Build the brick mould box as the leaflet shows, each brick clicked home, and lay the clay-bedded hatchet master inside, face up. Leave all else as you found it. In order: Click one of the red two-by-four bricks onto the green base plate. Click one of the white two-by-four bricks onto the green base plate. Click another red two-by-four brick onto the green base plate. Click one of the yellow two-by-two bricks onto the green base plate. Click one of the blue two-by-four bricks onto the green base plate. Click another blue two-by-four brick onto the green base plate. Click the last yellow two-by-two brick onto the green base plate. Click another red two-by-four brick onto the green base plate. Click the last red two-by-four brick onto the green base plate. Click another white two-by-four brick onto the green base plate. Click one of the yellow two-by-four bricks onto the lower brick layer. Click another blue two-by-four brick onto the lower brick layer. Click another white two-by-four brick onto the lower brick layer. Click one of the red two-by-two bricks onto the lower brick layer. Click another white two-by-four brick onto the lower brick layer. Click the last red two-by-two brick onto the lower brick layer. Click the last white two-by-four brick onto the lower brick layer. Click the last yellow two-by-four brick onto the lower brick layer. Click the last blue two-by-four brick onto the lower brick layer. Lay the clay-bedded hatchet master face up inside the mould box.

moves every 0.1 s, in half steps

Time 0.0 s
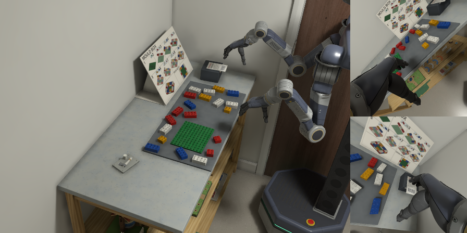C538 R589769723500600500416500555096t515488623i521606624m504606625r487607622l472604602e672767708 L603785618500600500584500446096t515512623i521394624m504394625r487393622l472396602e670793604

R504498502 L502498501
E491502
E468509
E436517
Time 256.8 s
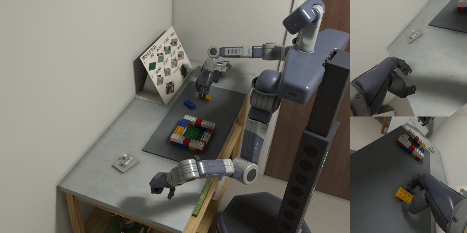C538 R550811696500600500455500411037t515521624i524572626m507573625r490540566l478539559e634750714 L498800509500600499583500444039t515481624i524427625m507427625r490460566l479461559e577782525

R503510501t500505500i500494500m500495500e498504497
Rt500504500i500494500m500495500
Rt500499500i500499500m500495500
Rt501505499i500496499m500498499
R503498501500502500500t502517495i499491497m499494497r500500497l501500498
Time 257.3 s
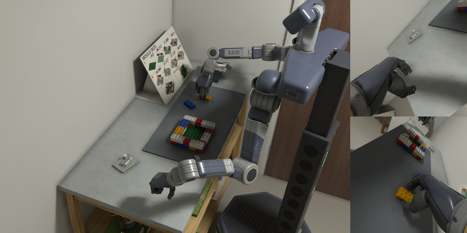C538 R550812696500600500455500411029t515523625i524567626m507567626r490540566l478539559e634751713 L498800509500600499583500444039t515481624i524427625m507427625r490460566l479461559e578782525

R503484501498506501500t503528491i498487496m499489495
R503466498498512501500t503530489i498485495m499487495r500500497l501500497
R503446493500522500500i498484495r500500497
R502434484500530500500t503529490r500500497l501500498e527474518
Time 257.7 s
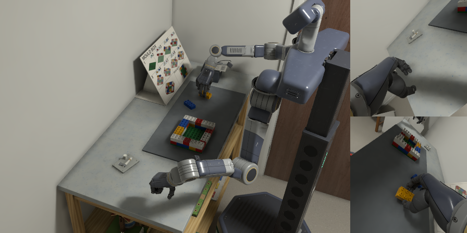C538 R550806695500600500446500416026t515526624i524567625m506567625r490540563l479539556e638749715 L498800509500600499583500444039t515481624i524427625m507427625r490460566l479461559e578782525

R502434467500534500500r500500497l500500498
R502444453500534500500r500500497l500500498
R501462437500536500500
R502480427500536500500r500501497l500501498
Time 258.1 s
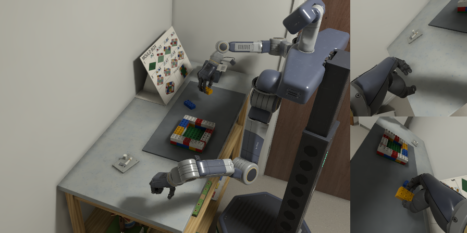C538 R550794685500600501426500433026t515526624i524567625m506567625r490540559l479539554e644744718 L498800509500600499583500444039t515481624i524427625m507427625r490460566l479461559e578782525

R503494421498536501500e495486503
R502498420498536501500
R502498420498536501500r500501499l500501499
R502500420499538498500
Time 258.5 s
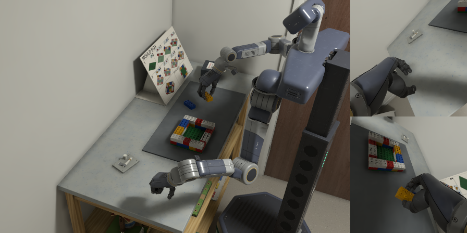C538 R550793668499600501411500455026t515526624i524567625m506567625r490541557l478541552e641742718 L498800509500600499583500444039t515481624i524427625m507427625r490460566l479461559e577782525

R500500421499538498500
R501500422498536501500r500501499l500501499
R501498422498536501500
R501498422500538500500e426526458
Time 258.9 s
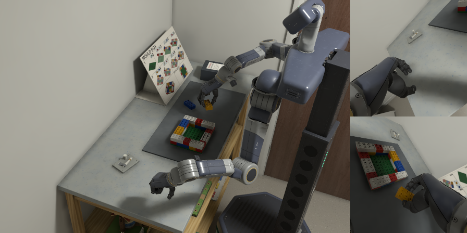C538 R550793650500600500402500482026t515526624i524567625m506567625r490542556l478542551e629747713 L498800509500600499583500444039t515481624i524427625m507427625r490460566l479461559e577782525

R501498422500538500500e419522450
R501498422500538500500e419524439
R501500422500536500500e419522429
R501500422500536500500e421516421
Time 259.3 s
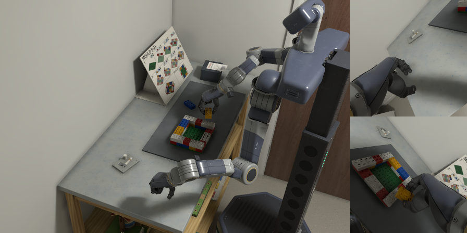C538 R549793632500600500400500510026t515526624i524567625m506567625r490542556l478542551e611752700 L498800509500600499583500444039t515481624i524427625m507427625r490460566l479461559e577782525

R502504424501536502500e426514414
R503508428500534500500e440514413
R502516446500528500500e461514430
R502522467500518500500e479512454
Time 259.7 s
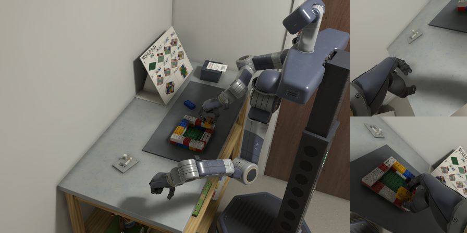C538 R549796616500600501407500536026t515526624i524567625m506567625r490542556l478542551e597756680 L498800509500600500583500444039t515481624i524427625m507427625r490460566l479461559e578782525

R503520486498510501500
R503514498
R503508501
R503504501
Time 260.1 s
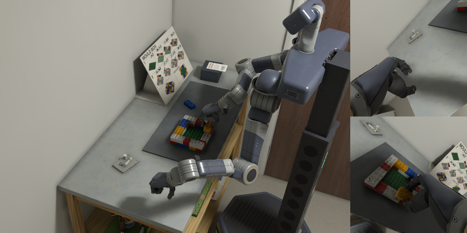C538 R549799615500600500408500539026t515526624i524567625m506567625r490542556l478542551e598757679 L498800509500600499583500444039t515481624i524427625m507427625r490460566l479461559e578782525

hold
hold
hold
R500504500
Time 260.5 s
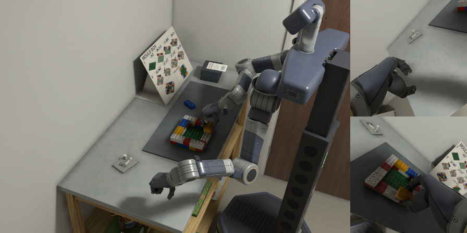C538 R549799615500600500408500539026t515526624i524567625m506567625r490542556l478542551e598757679 L498800509500600499583500444039t515481624i524427625m507427625r490460566l479461559e578782525

R497512499
R500518500
R503520501
R505518504
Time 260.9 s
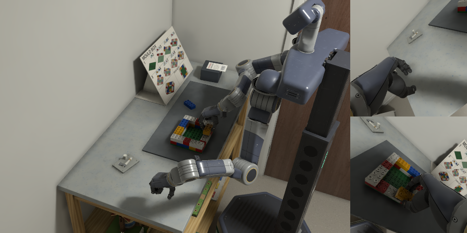C538 R549803615500600500408500539026t515526624i524567625m506567625r490542556l478542551e599759679 L498800509500600499583500444039t515481624i524427625m507427625r490460566l479461559e578782525

R505514504
R504510502
R502506503
R498502504
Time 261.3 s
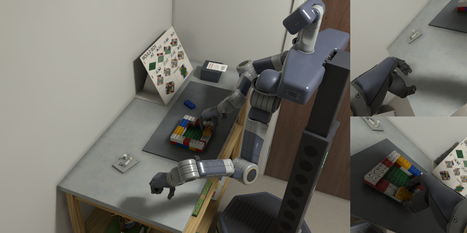C538 R549805616500600500408500539026t515526624i524567625m506567625r490542556l478542551e600760680 L498800509500600500583500444039t515481624i524427625m507427625r490460566l479461559e578782525

R496502505
R506502501
R513502498e498498497
R509504499
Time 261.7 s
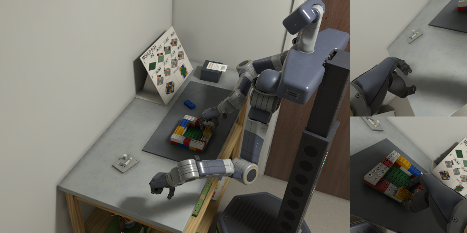C538 R549805616499600500408499539026t515526624i524567625m506567625r490542556l478542551e600760680 L498800509500600499583500444039t515481624i524427625m507427625r490460566l479461559e578782525

R500504500
R498504501
hold
hold
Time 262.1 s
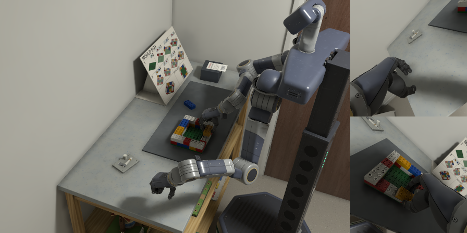C538 R549806616500600500408500539026t515526624i524566625m506567625r490542556l478542551e600760680 L498800509500600500583500444039t515481624i524427625m507427625r490460566l479461559e578782525

hold
R501500502t501515496i499492498m500494498
R501498502t500501500i500501500m500500501
R501496502t500499500i500502500m500502500
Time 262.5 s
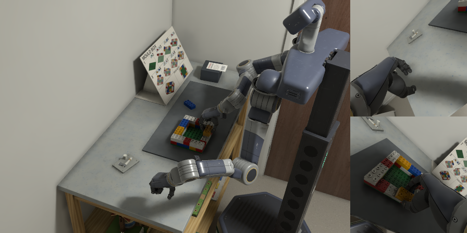C538 R549805616500600500408500539029t515524624i524567625m506567625r490542556l478542551e600760680 L498800509500600500583500444039t515481624i524427625m507427625r490460566l479461559e577782525

R503494501t500498500i500503500m500503500
R506480501t500498500i500504500m500504500
R509466499t500496500i500505500m500505500r500499502l500499501
R507474500r500497503l501498505
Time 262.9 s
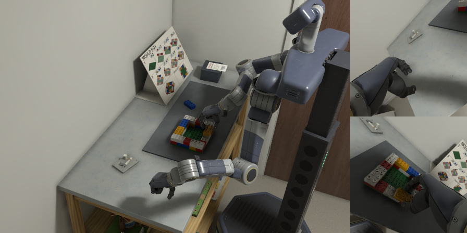C538 R550801616500600500408500539037t514520624i524572625m506572625r490541557l478541552e599759680 L498800509500600499583500444039t515481624i524427625m507427625r490460566l479461559e578782525

Rt500498500r500499506l500499503
Rr500499504l501499505
Rt501506500i500496500m500496500r500500506l501499505
Ri500495500m500495500
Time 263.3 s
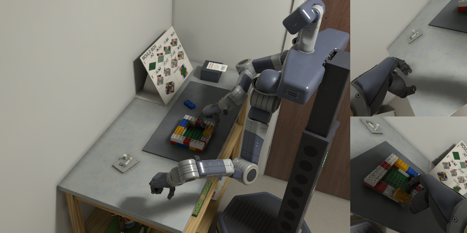C538 R550800616500600500408500539034t515522624i524571625m506571625r490540564l479540558e599758680 L498800509500600499583500444039t515481624i524427625m507427625r490460566l479461559e578782525

Ri500495500m500495500
Rt500504500i500495500m500495500
Rt500504500i500495500m500495500
Rt500504500i500495500m500495500
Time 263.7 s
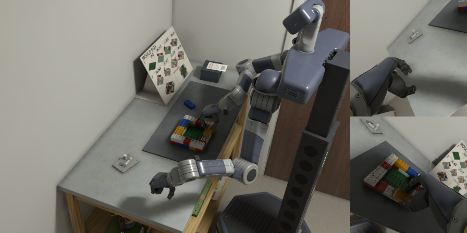C538 R550800616500600500408500539022t515528624i524565625m506565625r490540566l479539559e599758680 L498800509500600499583500444039t515481624i524427625m507427625r490460566l479461559e578782525

Rt500504500i500495500m500495500
Rt500504500i500495500m500495500
Rt500504500i500494500m500495500
Rt500504500i500494500m500495500
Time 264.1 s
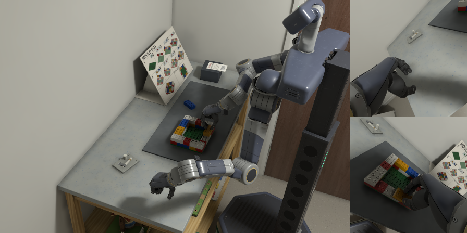C538 R550800616500600500408500539011t516532624i524558626m506559625r490540566l479539559e599758680 L498800509500600499583500444039t515481624i524427625m507427625r490460566l479461559e578782525

Rt499505500i500494500m500495500
Rt499505500i500494500m500495500
Rt500505500i500495500m500495500
Rt500505500m500496500
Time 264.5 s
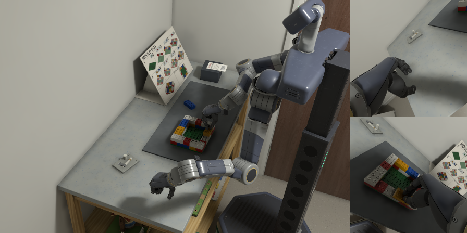C538 R550800616500600500408500539000t515538625i524552626m506552625r490540566l479539559e599758680 L498800509500600499583500444039t515481624i524427625m507427625r490460566l479461559e578782525

R502500499t500505500
R502506499t500504499i499497499m500498499
R503510501t501511496i498494497m500494497r500501499l500500499
R506520501t501512495i498494497r500500497l500500497
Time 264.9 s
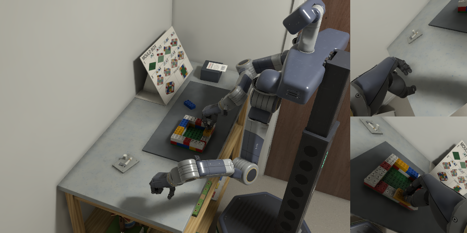C538 R549801616499600500408499539000t514542624i524549625m506550625r490540565l479539559e599759680 L498800509500600499583500444039t515481624i524427625m507427625r490460566l479461559e578782525

R506530501t503523490i497489495m499489494e503504501
R507534500t504527486i496487494m498487492r500500497l501500497
R509536499r500500497
R511536498501498494500r500500497l501501498
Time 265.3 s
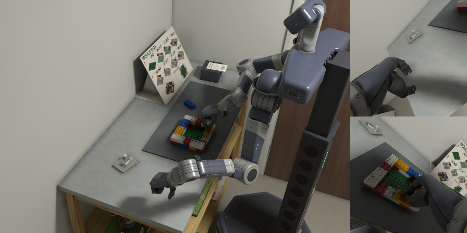C538 R548802616497600499408497539000t514543623i522546624m507548624r490540561l479540555e599759680 L498800509500600500583500444039t515481624i524427625m507427625r490460566l479461559e577782525

Rr500500497l500500498
Rl500500498
R513536501r500501497l500500498
R511532502l500501498
R507514500
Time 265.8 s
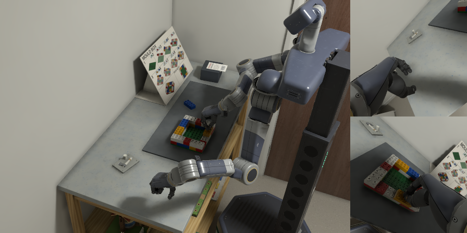C538 R548802616497600499408498538000t513543623i522546624m507548624r491541557l479540552e599759680 L498800509500600500583500444039t515481624i524427625m507427625r490460566l479461559e577782525

R502492503t505526487i498490495m498489494r499501499
R496482512502494496500t503515493i500499499m499497497r499500501l500500501
R493478526502486499500t501494499i502515502m500511500r500499506l500499503
R490482547500478500500t501479502i501521501m501524502r500499505l501498507
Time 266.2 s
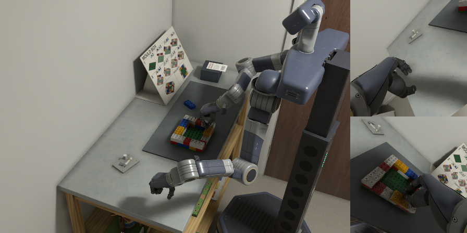C538 R547799618500600501406500534000t515544622i523552625m507552624r490540559l478540553e599757683 L498800509500600499583500444039t515481624i524427625m507427625r490460566l479461559e577782525

R483488564498470501500t500476502i502524501m500518501l500499506e540476574
R479494574498466501500i500513500m499513501r500500502
R477498578500466500500m499505500r500500502l500500502
R477498578500464500500r500500502
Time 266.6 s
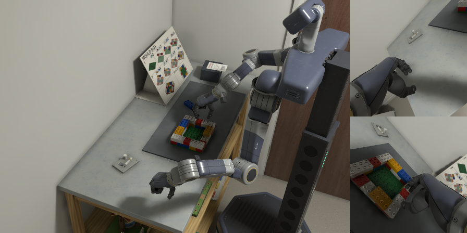C538 R542798634500600500400500510037t515521624i524573626m506573625r490540563l478539559e610752699 L498800509500600499583500444039t515481624i524427625m507427625r490460566l479461559e578782525

R477500578500464500500r500500502
R477500578500464500500r500500502e545468547
R479500577500464500500e538466539
R477498578501464502500r500500501e531466532
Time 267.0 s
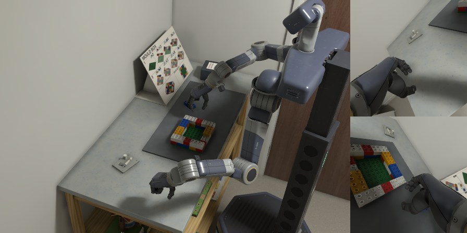C538 R537798651501600500402501482039t515520624i524573626m506574626r490540565l479539560e621746710 L498800509500600499583500444039t515481624i524427625m507427625r490460566l479461559e578782525

R477500578501464502500
R477500578500466500500
R477500578498466501500
R478508572499464503500
